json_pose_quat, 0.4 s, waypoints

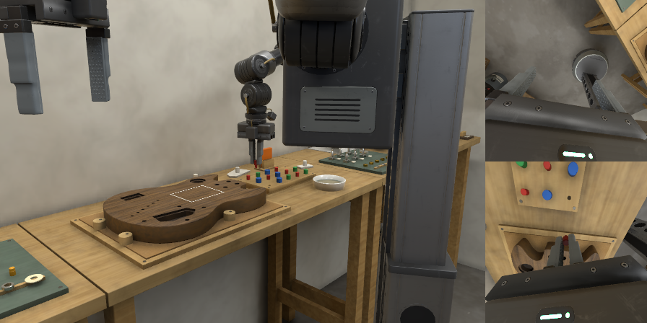R 301 -429 119, 1 0 -100, -98 21 -1, 11. L 321 460 404, 0 0 -100, 0 -100 0, 110. Base. Camera 33 863 443, 23 -94 -24, -97 -23 -1
{"right": {"position": [0.301, -0.429, 0.119], "rotation": [0.001, -0.630, 0.777, -0.003], "gripper": 0.011}, "left": {"position": [0.321, 0.460, 0.404], "rotation": [0.001, -1.000, 0.000, 0.000], "gripper": 0.110}, "base": [0.000, 0.000, 0.000]}

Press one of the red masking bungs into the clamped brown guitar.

{"right": {"position": [0.383, -0.289, 0.123], "rotation": [0.001, -0.630, 0.777, -0.001], "gripper": 0.000}, "left": {"position": [0.322, 0.460, 0.403], "rotation": [0.000, -1.000, 0.000, 0.000]}, "base": [0.000, 0.000, -0.001]}
